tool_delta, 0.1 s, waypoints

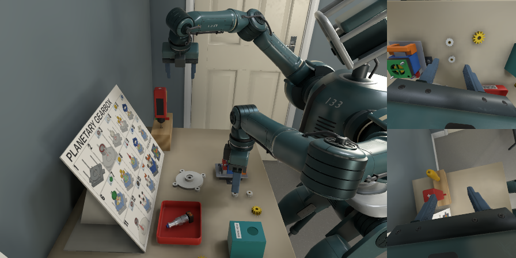R -33 291 942, 1 87 50, 100 -1 1, 70. L 143 520 662, 0 100 0, -25 0 -97, 56. Base. Camera 576, 2 47 88, 100 -3 0

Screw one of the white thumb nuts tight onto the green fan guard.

R500500500500499499500 L500501512500500477500 B499500500
